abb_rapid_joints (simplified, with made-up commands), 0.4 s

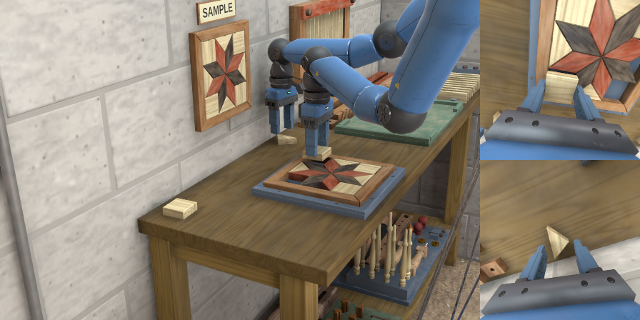R joints -1 43 45 0 -87 11, 669 -207 52, 0 1 -100, 18 98 1, 54. L joints -33 22 83 0 -105 33, 484 -51 67, 0 0 -100, 1 100 0, 56. Torso joints 724. Base. Camera -103 1245 580, 50 -79 -36, -85 -52 -4
T_ROB_R: MoveAbsJ [-0.7,42.7,44.7,0.3,-87.4,11.0], v10, fine, tool0;
T_ROB_R: g_MoveTo 53.6;
T_ROB_L: MoveAbsJ [-33.4,21.7,83.3,0.1,-105.2,33.0], v10, fine, tool0;
T_ROB_L: g_MoveTo 55.6;
Set_torso [723.8];
Set_base [0.0,0.0,0.0];

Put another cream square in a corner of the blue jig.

T_ROB_R: MoveAbsJ [-0.7,42.9,43.0,0.3,-85.9,11.0], v20, fine, tool0;
T_ROB_L: MoveAbsJ [-33.4,21.6,82.5,0.1,-104.4,33.1], v20, fine, tool0;
T_ROB_L: g_MoveTo 51.6;
